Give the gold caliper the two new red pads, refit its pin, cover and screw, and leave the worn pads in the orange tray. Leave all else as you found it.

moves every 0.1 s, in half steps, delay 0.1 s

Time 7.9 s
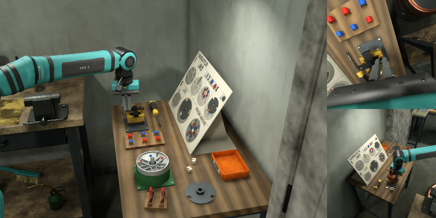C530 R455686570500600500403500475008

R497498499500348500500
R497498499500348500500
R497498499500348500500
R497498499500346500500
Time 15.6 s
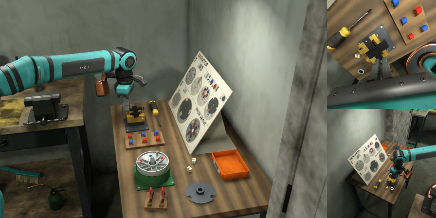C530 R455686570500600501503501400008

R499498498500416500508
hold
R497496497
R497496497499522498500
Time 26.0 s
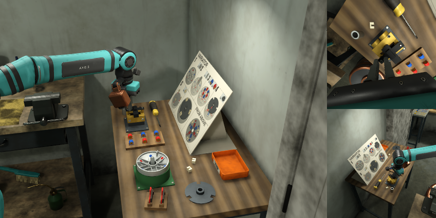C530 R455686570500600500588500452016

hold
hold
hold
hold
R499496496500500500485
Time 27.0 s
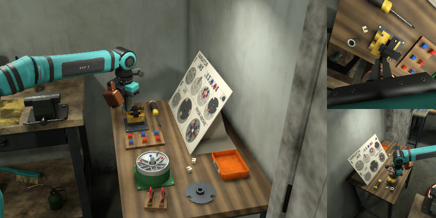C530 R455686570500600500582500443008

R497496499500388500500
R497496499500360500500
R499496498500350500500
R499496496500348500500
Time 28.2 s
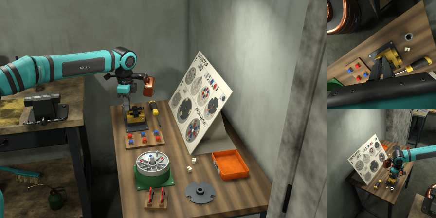C530 R455686570500600500494500600008

R499496498502348499500
R499496498502348499500
R499496498500346500500
R497496499500346500500
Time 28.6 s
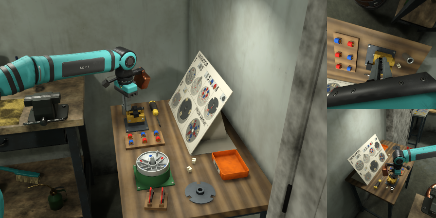C530 R455686570500600500423500563008

R497496499500346500500
R497496499500346500500
R497496499500346500500
R499496498500348500500
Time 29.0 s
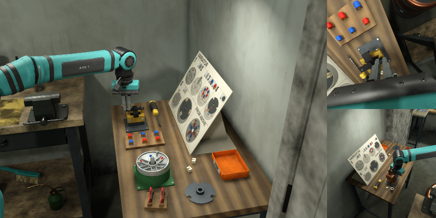C530 R455686570500600500401500485008

R499498498501348502500
R499498498501348502500
R499498498500346500500
R497498499500346500500
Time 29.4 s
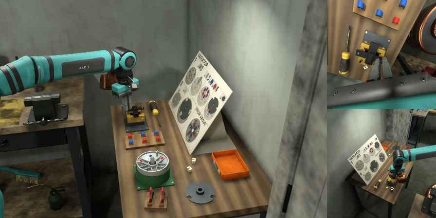C530 R455686570500600500444500417008

R497498499500346500500
R497498499500348500500
R497498499499372498510
R497498499499416498507
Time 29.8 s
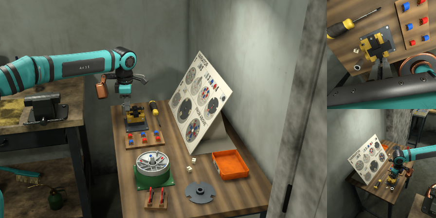C530 R455686570500600500524500403008

hold
R499496496500486500500
R499496496500522500500
R499496496500568500500
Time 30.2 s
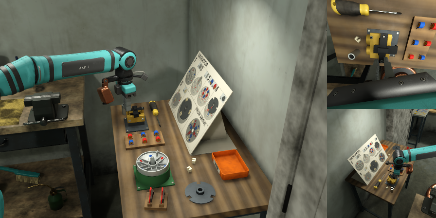C530 R455686570500600500548500413015

R497496499500612500500
R497496499500640500500
R497498499500650500500
R499498498500652500500
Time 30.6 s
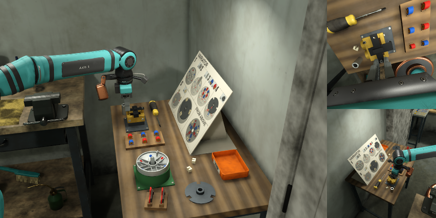C530 R455686570500600500494500400015

R499498498500652500500
R499496498502654499500
R497496497502654499500
R497496497502654499500
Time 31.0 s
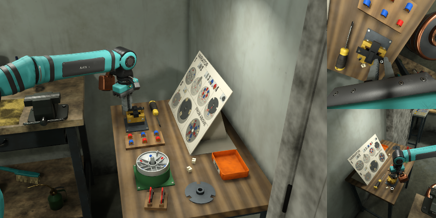C530 R455686570500600500422500437015

R497498497500652500500
R497498499500652500500
R497498499500652500500
R497496499500654500500
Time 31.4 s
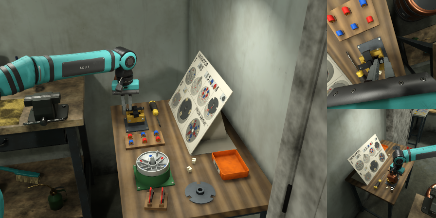C530 R455686570500600500401500515015

R499496498499654498500
R499496498499654498500
R499498498499654498500
R497498499500654500500
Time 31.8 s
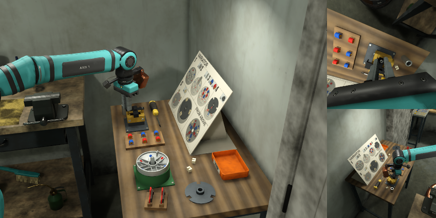C530 R455686570500600500445500583015

R497498499500652500500
R497496499500652500500
R497496499499652498500
R497496499499654498500
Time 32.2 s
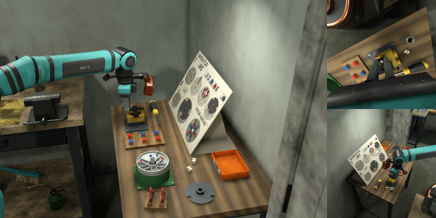C530 R455686570499600500524500597015

R497498499499654498500
R499498498500654500500
R499498498500652500500
R499496496500652500500
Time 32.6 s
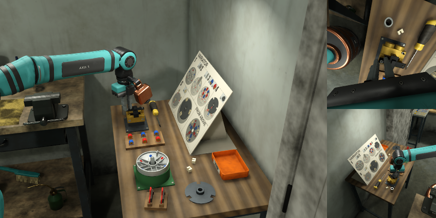C530 R455686570500600500588500547015

R497496497500652500500
R497496499500654500500
R497498499500630500500
R499498498500584500500
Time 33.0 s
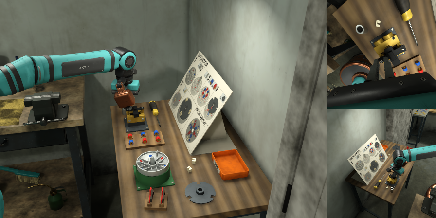C530 R455686570500600500594500467015

hold
R499496498500514500500
R497496499
hold
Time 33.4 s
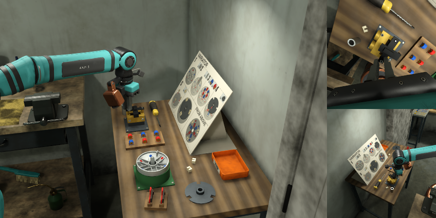C530 R455686570500600500582500443015

hold
R497498499500498500485
hold
hold
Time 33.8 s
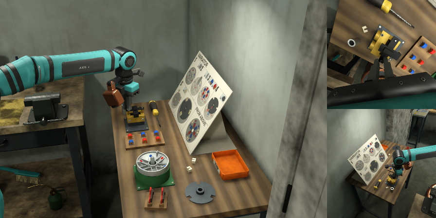C530 R455686570500600500582500443008

hold
R497498499500494500500
R499498498500454500500
R499498498501410502500
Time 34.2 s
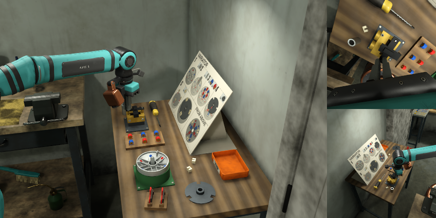C530 R455686570500600499585499448008

R499498498501372502500
R497498499502356499500
R497498499502350499500
R497498499502348499500
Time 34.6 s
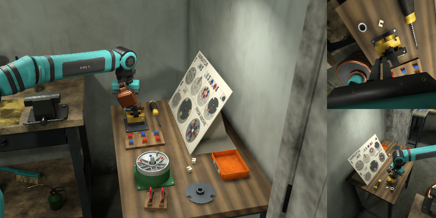C530 R455686570500600500599500517008

R499498498500348500500
R499498498502346499500
R499498498502346499500
R499498498502346499500
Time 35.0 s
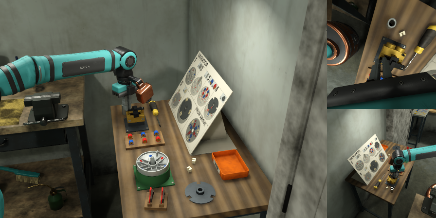C530 R455685570500600500554501584008

R499498498502348499500
R497498499502348499500
R497498499502348499500
R497498499502346499500
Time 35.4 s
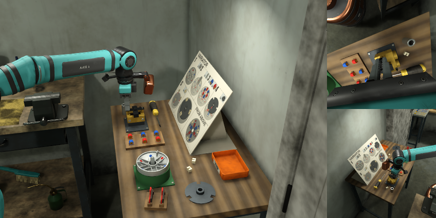C530 R455685570500600500475500597008

R497498499502346499500
R499498498500346500500
R499498498500348500500
R499498498500348500500
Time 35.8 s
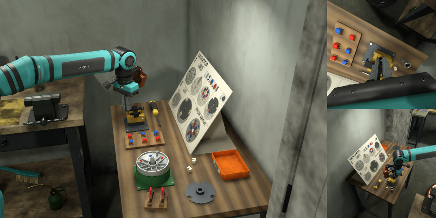C530 R455685570500600500411500546008

R497498499500348500500
R497498499501348502500
R497498497501348502500
R499498496500352500500
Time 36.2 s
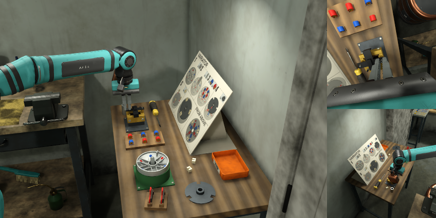C530 R455685570500600500406500466008

R499496498500376500500
R499496498500404500500
R497492499500436500500
R497488499500458500500
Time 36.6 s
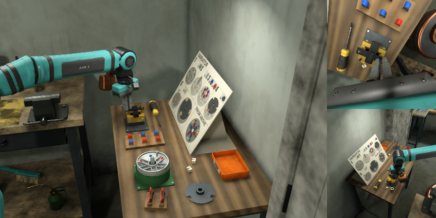C530 R455685570500600500441500419008

R497482499500474500500
R497480499500484500500
R499480498
R499482498
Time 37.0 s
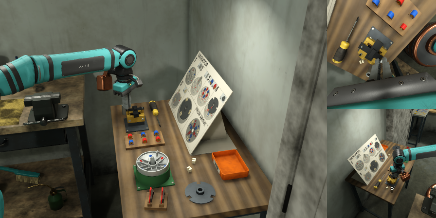C530 R455683570500600500451500413008

hold
hold
R497496497
hold
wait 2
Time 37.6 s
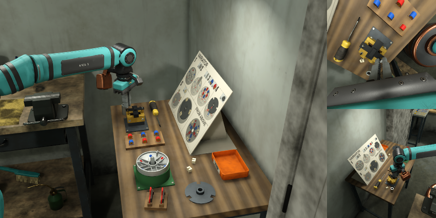C530 R455682570500600500452500412008

R501490508500504500500
R504484520500508500500
R510484552500520500500
R516490582500532500500
R521496610500542500500
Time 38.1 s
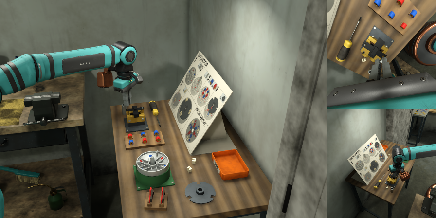C530 R456680575500600500447500415008

R525498626500546500500
R526500630502548499500
R525508626502548499500
R520534604502540499500
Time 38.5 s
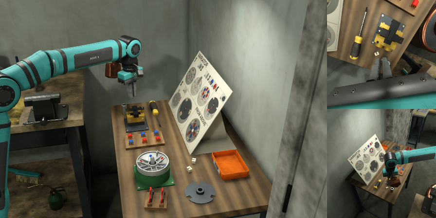C530 R460680594500600499427499431008

R514562576502530499500
R507588545
R502598521
R500592506
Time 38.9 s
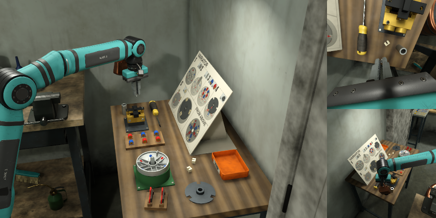C530 R462690606500600500417500444008

R499578498500502500500
R499554496
R499534496
R497518499
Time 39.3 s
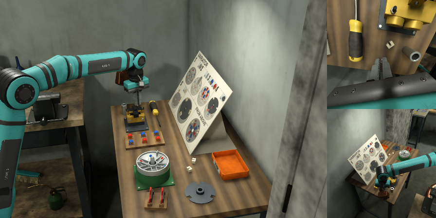C530 R462702607500600500417500445008

R497508499
hold
R499500498500500500514
R499498498
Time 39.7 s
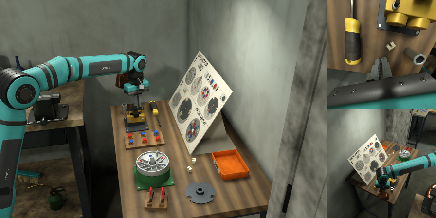C530 R462704607500600500417500445010

hold
hold
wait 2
R497484499
R497468499
